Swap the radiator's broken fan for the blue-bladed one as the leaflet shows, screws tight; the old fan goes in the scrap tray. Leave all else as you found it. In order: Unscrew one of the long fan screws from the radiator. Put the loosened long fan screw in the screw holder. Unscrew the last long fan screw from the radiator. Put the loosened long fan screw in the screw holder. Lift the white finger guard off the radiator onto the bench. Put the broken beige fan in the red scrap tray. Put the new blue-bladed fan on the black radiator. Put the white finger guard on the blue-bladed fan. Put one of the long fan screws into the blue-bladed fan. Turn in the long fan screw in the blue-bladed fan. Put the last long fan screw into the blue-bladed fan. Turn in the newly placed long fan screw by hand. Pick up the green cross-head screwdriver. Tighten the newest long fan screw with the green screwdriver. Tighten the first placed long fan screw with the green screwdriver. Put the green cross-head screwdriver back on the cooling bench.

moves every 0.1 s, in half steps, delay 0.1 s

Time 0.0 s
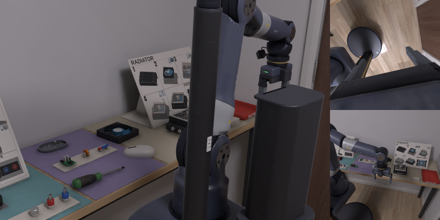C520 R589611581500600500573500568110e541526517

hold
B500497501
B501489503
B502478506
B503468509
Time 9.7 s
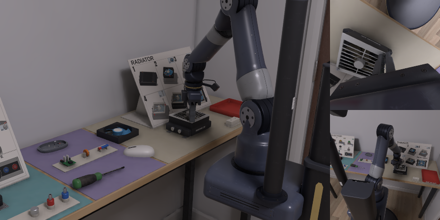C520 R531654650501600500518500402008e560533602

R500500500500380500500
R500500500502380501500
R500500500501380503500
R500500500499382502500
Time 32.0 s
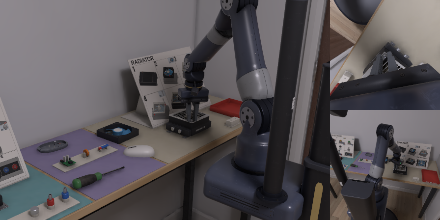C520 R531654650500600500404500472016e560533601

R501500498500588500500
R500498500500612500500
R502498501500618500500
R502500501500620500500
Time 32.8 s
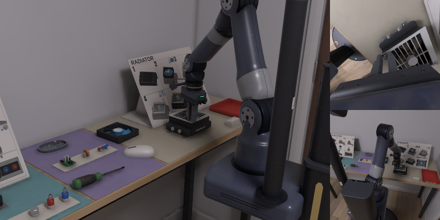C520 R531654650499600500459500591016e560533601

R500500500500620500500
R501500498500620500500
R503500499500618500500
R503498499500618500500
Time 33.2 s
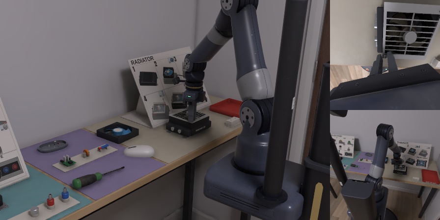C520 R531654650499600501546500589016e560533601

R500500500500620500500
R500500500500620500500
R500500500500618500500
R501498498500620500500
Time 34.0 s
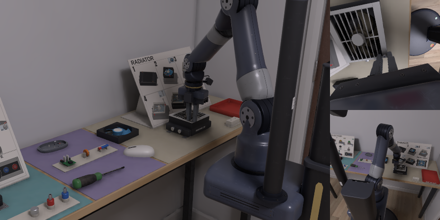C520 R531654650500600500578500437016e560533601

R500498500500620500500
R500498500500618500500
R500500500500618500500
R501500498500620500500
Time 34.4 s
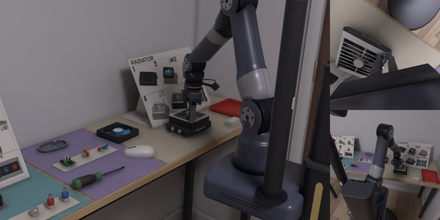C520 R531654650500600500500500400016e560533601

R501498498501616498500
R500498500501578498500
R500500500500532500500
hold
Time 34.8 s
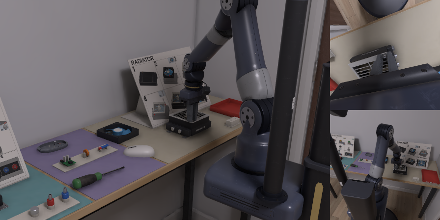C520 R531654650500600500430500429016e560533601

hold
R503498499502500501484
hold
R500500500
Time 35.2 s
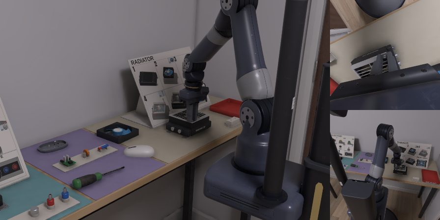C520 R531654650500600500428500431012e560533601

hold
R500500500500496500500
R500500500500462500500
R500500500500422500500
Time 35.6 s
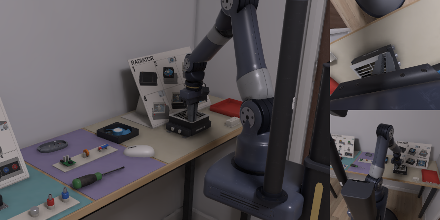C520 R531654650500600500428500430008e560533601

R500500500500400500500
R500500500500394500500
R500500500500392500500
R500500500500392500500
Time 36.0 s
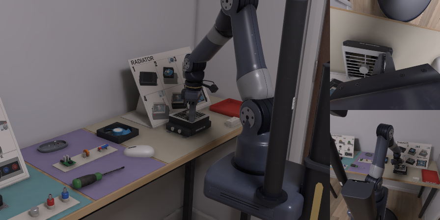C520 R531654650500600500487500401008e560533601

R500500500500394500500
R500500500500394500500
R500500500499394502500
R500500500499394502500
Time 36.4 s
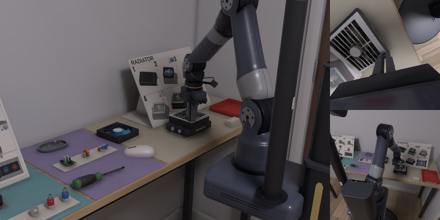C520 R531654650500600501563500422008e560533601

R501500498500392500500
R501500498500392500500
R501500498500394500500
R501500498500394500500
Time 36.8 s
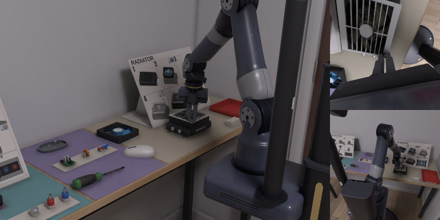C520 R531654650500600501600500491008e560533601

R501500498500394500500
R501500498500394500500
R500500500500394500500
R500498500500396500500
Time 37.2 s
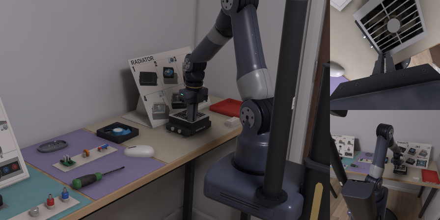C520 R531654650499600501576500565008e560532601

R500498500500428500500
R501500498500470500500
hold
hold
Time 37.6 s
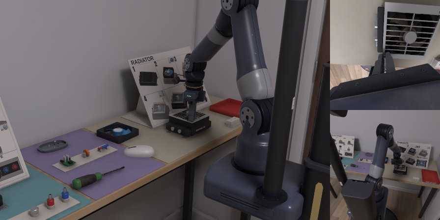C520 R531654650499600500534500594008e560533601

R500498500
R500496500
R500492500
R503492499
hold
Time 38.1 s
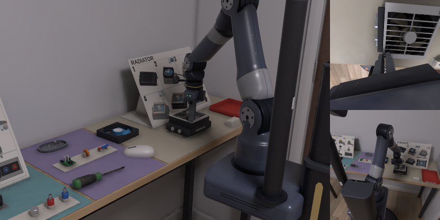C520 R531653650499600500534500594008e560532601

R500498500
hold
hold
hold
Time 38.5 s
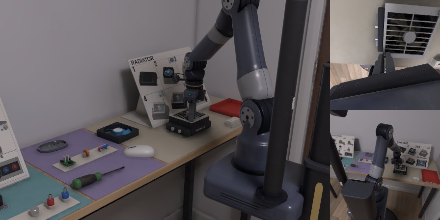C520 R531652650499600500534500594008e560532600

R503472499
R507446504500508500500
R530442524500548500500
R557454545500588500500
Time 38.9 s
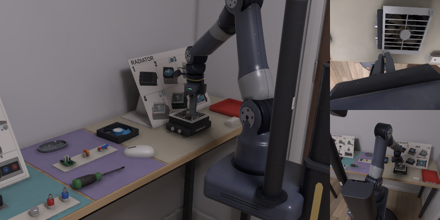C520 R532645651499600501540500592008e563530597

R576472563500602500500
R584488570498600499500
R587498572499596497500
R588500570501594498500
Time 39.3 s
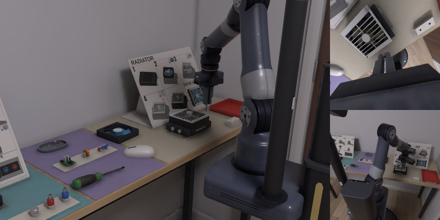C520 R549640664499600500592501540008e569530599

R588500570501594498500
R588502570501596498500
R585508571501598498500
R583518567500604500500
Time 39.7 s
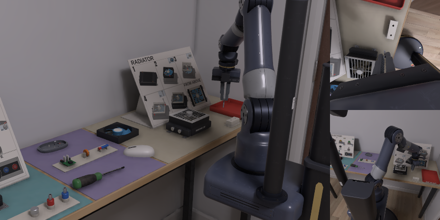C520 R568640680500600500595500470008e575534609

R566546553500610500500
R544566535501604498500
R522556518501566498500
R507530504
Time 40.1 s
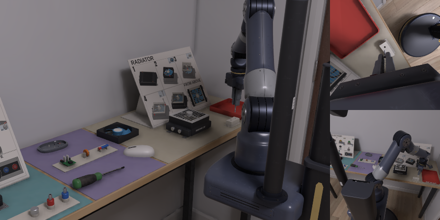C520 R581651690500600499549500413008e580542621

hold
R499502497
R499498497500500500500
hold
R498500499
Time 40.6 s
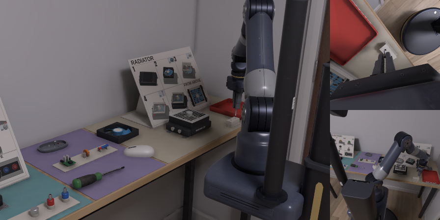C520 R581653690500600500545500411008e581543623

R498504499
R499508497
R499508494
R499508494
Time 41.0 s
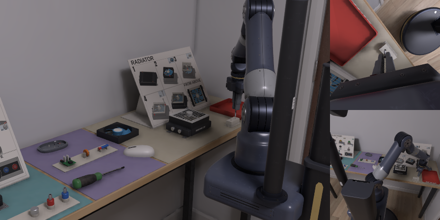C520 R581654690500600500545500411008e581544624

R499510497
R500510500
R500510500
R499510497
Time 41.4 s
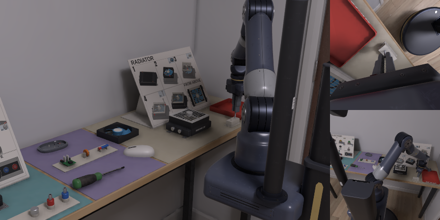C520 R581657690500600500545500411008e580544625

R499510497
R501510498
R500510500
R500510500
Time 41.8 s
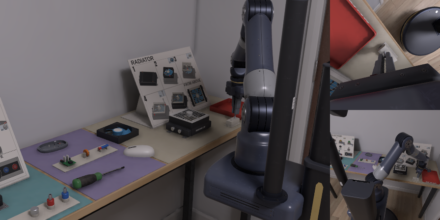C520 R581659689500600500545500411008e580545626

R500510500
R501510498
R499510497
R499510497
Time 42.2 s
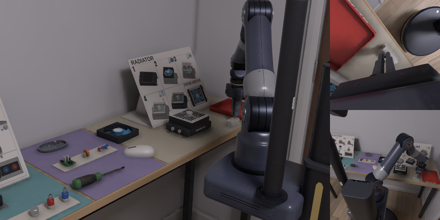C520 R581661690500600500545500411008e581546627

R499498497
hold
hold
R500500500
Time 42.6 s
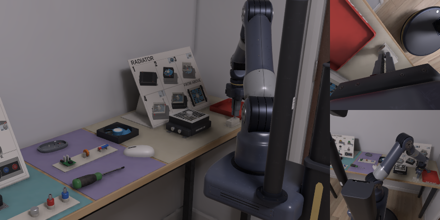C520 R581661689500600500545500411008e580546627

hold
hold
R501498498500500500510
hold
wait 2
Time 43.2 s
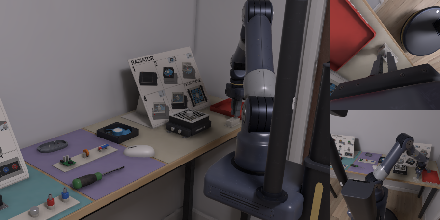C520 R581661690500600500545500411018e581546627

hold
hold
hold
hold
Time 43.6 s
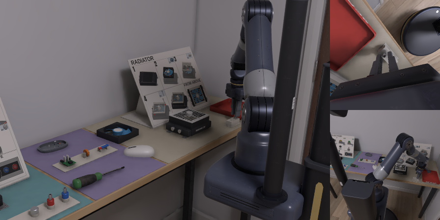C520 R581661690500600500545500411018e581546627

R499492497
R497480498500506500500
R485452498500530500500
R468430499501554498500
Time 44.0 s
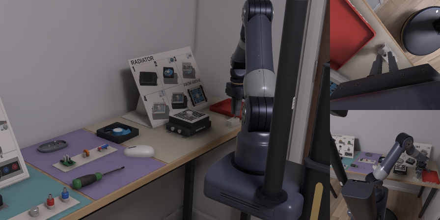C520 R580659689500600500544500410018e580545626

R443440497501566498500
R421466495500566500500
R409486494500562500500
R406496495500556500500
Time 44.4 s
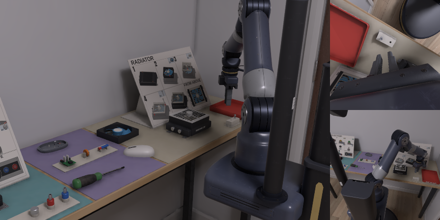C520 R569648689500600500501500400018e575541620

R404500494500556500500
R407500493502556501500
R407500493502556501500
R407502493499556502500
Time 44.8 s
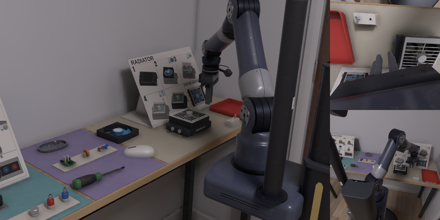C520 R548648688500600500460500408018e566542620

R414518493499560502500
R429532496500562500500
R459524498500540500500
R487506499502514501500
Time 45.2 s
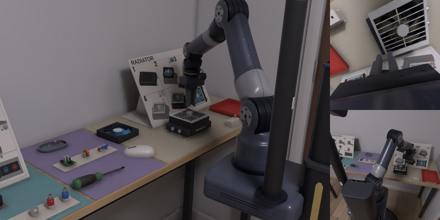C520 R530651687500600500424500435018e557546623

R501498498
hold
hold
hold
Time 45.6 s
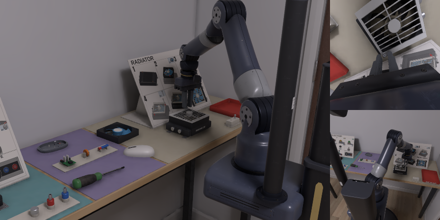C520 R528652687500600500420500439018e556547623

hold
hold
hold
hold
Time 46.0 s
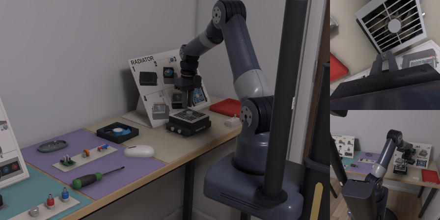C520 R528652687500600500420500439018e556547623

hold
hold
hold
hold
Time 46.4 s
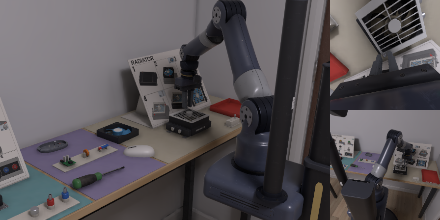C520 R528652687500600500420500439018e556547623

hold
hold
hold
hold
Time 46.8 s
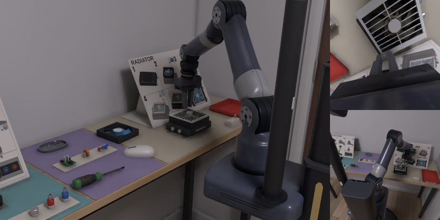C520 R528652687500600500420500439018e556547623

R501500498
R501502498
R501504498
hold
